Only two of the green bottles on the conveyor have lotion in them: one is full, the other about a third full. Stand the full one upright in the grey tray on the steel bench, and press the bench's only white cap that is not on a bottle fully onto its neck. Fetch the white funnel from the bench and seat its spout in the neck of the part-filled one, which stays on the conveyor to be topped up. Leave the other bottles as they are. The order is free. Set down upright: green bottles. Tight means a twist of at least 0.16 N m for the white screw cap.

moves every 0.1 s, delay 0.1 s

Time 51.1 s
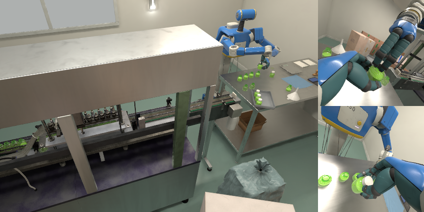C540 R782776777502600502542498591026t515523624i521564625m504563625e699743780 L783788777416534459456501590042t517484624i521427625m504427625e866789881

R499499500500504500500t501517496i499487496m500494498e497497500
R499499500500513500500e487496500
R499498501500525500500t501517496i499486496m500493498
R498498500500538501500t502520495i499485495m500492497
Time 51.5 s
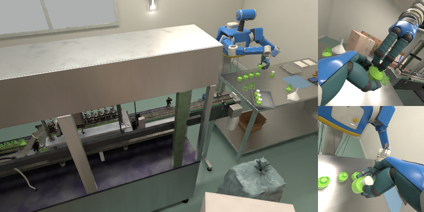C540 R782776777502600501553498585025t515523624i521564625m504563625e696742780 L784788777416534459456501590042t517484624i521427626m504427625e866789881

R498498500501547501500t503522494i499484495
R498499500501550500500t503524493i499483494e461483506
R499499500501549500500m501492497
R499499500500548500500
